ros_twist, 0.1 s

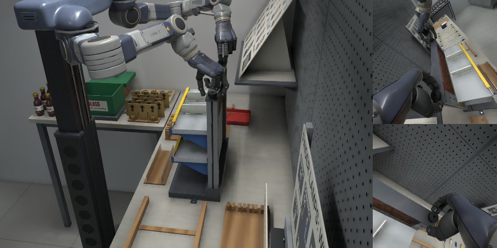R 481 -155 410, 0 0 -100, 100 -7 0, 37, tips 15 21 125, 23 72 126, 6 72 125, -10 40 66, -22 39 59. L 480 165 411, 0 0 -100, -28 96 0, 37, tips 15 -21 124, 24 -73 126, 7 -73 125, -10 -40 65, -22 -39 60. Base. Camera 617 -1228 912, -18 85 -50, 98 18 -4

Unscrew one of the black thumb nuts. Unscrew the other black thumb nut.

right_twist: {linear: {x: 0.005, y: 0.002, z: -0.007}, angular: {x: 0.05, y: 0.01, z: -2.16}}
right_gripper: {position: 0.029}
right_thumb: {thumb_x: -0.001, thumb_y: 0.070, thumb_z: 0.000}
right_index: {index_x: 0.000, index_y: -0.059, index_z: 0.000}
right_middle: {middle_x: 0.000, middle_y: -0.041, middle_z: 0.010}
right_ring: {ring_x: 0.000, ring_y: 0.000, ring_z: 0.000}
right_little: {little_x: 0.000, little_y: 0.000, little_z: 0.000}
left_twist: {linear: {x: 0.002, y: -0.002, z: -0.005}, angular: {x: -0.06, y: -0.06, z: -2.12}}
left_gripper: {position: 0.030}
left_thumb: {thumb_x: -0.005, thumb_y: -0.040, thumb_z: 0.000}
left_index: {index_x: 0.000, index_y: 0.049, index_z: 0.000}
left_middle: {middle_x: -0.002, middle_y: 0.050, middle_z: 0.000}
left_ring: {ring_x: 0.000, ring_y: 0.000, ring_z: 0.000}
left_little: {little_x: 0.000, little_y: 0.000, little_z: 0.000}
cmd_vel: {linear: {x: 0.000, y: 0.000}, angular: {z: 0.00}}
